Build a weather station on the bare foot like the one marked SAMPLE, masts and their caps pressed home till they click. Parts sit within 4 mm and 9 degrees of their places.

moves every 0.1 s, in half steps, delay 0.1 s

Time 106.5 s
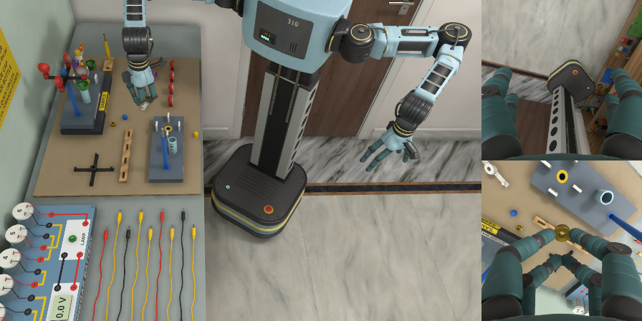C552 R442724481498600499563501422014t519485631i519516631m481506631r481494630e438671558 L632735442500600500405500468112t519566631i519434631m481434631r481566631e673670506

R550438394498484500500
R549440398498484500500
R547446405498484500500
R541460418498486500500
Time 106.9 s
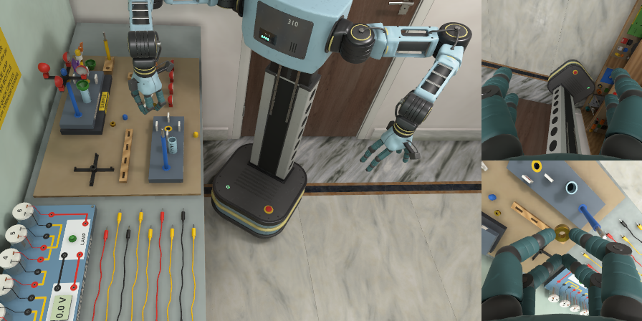C552 R450714463498600499570501429014t519485631i519516631m481506631r481494630e445666539 L632735442500600500405500468112t519566631i519434631m481434631r481566631e673670506

R533478431498490500500
R522502455498494500500
R511520476498496500500
R503522494
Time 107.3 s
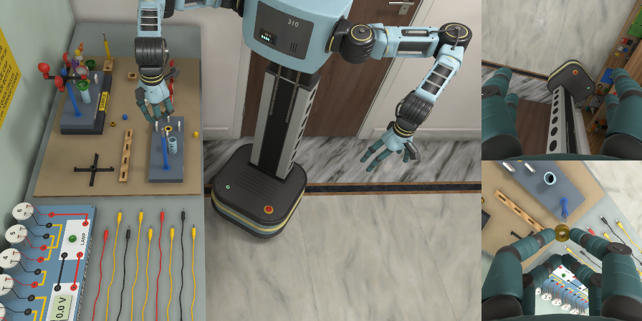C552 R457709450498600499575501433014t519485631i519516631m481506631r481494630e455665526 L632735442500600500405500468112t519566631i519434631m481434631r481566631e673670506

hold
R499504504
hold
hold
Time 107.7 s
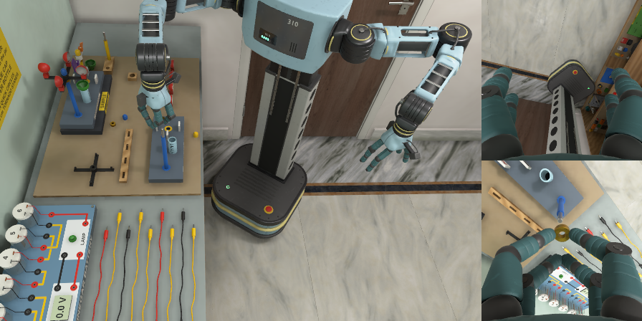C552 R457712448498600498575500434014t519485631i519516631m481506631r481494630e455666526 L632735442500600500405500468112t519566631i519434631m481434631r481566631e673670506

hold
hold
R497498506
hold
R497498506
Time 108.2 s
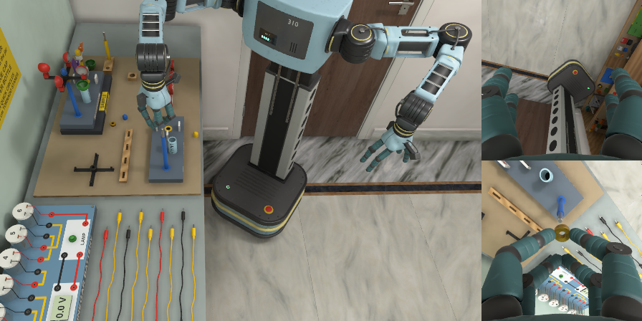C552 R457712448498600498575500434014t519485631i519516631m481506631r481494630e455666526 L632735442500600500405500468112t519566631i519434631m481434631r481566631e673670506

hold
hold
hold
R499520504
R499538506498500500500
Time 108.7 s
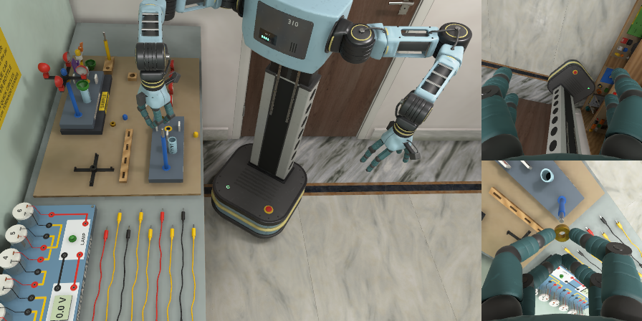C552 R457712449498600498575500434014t519485631i519516631m481506631r481494630e455666526 L632735442500600500405500468112t519566631i519434631m481434631r481566631e673670506

R499548506
R499542506
R499530504498500498500
R501520504
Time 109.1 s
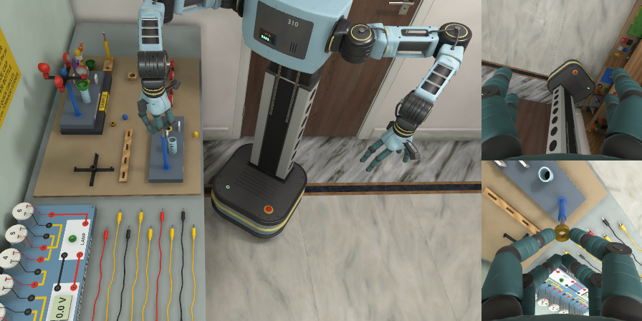C552 R457719449498600498575500434014t519485631i519516631m481506631r481494630e453669527 L632735442500600500405500468112t519566631i519434631m481434631r481566631e673670506

R501512504
R499508504
hold
hold
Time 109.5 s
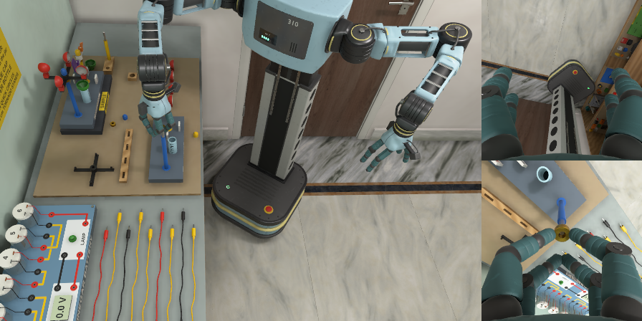C552 R457722449498600497575499434014t519485631i519516631m481506631r481494630e453670527 L632735442500600500405500468112t519566631i519434631m481434631r481566631e673670506

hold
hold
R500512502
R500526502
